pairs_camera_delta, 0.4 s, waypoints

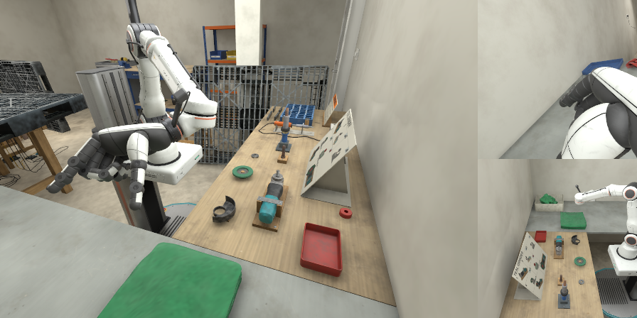R -278 65 417, -19 87 -46, -98 -21 0, 97, tips 21 -16 175, 22 143 178, 9 62 105, -14 57 94, -30 55 85. Base. Camera 590, -2 -87 -50

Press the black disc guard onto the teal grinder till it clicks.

position x=+22 y=-7 z=+19 rotation rx=+10.6 ry=-23.4 rz=+1.0 grip=+1 thumb thumb_x=+0 thumb_y=+0 thumb_z=+0 index index_x=+0 index_y=+6 index_z=-2 middle middle_x=+0 middle_y=+0 middle_z=+0 ring ring_x=+0 ring_y=+0 ring_z=+0 little little_x=+0 little_y=-1 little_z=+1 | base forward=+0 left=+0 turn_left=+0.0
